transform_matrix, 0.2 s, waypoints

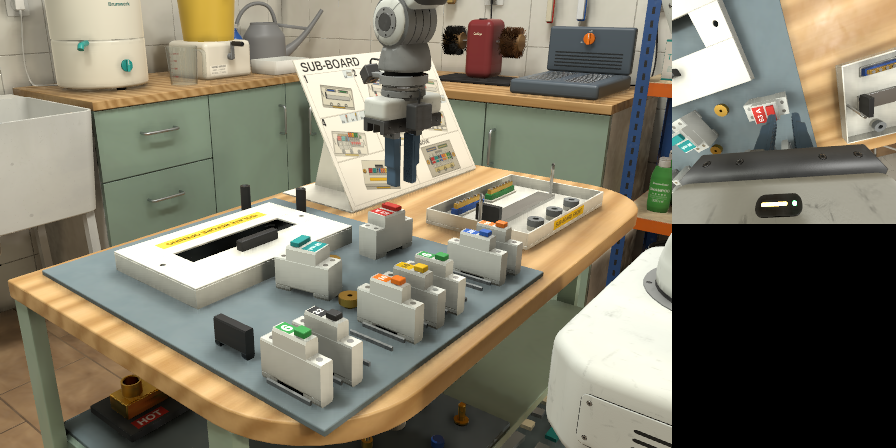R 521 -89 119, 0 -1 -100, -23 -97 1, 22. Base. Camera -10 674 373, 62 -71 -34, -76 -65 -1
matrix: 0.974 -0.229 -0.002 0.521 -0.229 -0.973 -0.011 -0.089 0.001 0.012 -1.000 0.119; gripper: 0.022
base: 0.000 0.000 0.000

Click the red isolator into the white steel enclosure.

matrix: 0.993 -0.114 -0.007 0.522 -0.114 -0.993 0.000 -0.061 -0.007 0.000 -1.000 0.114
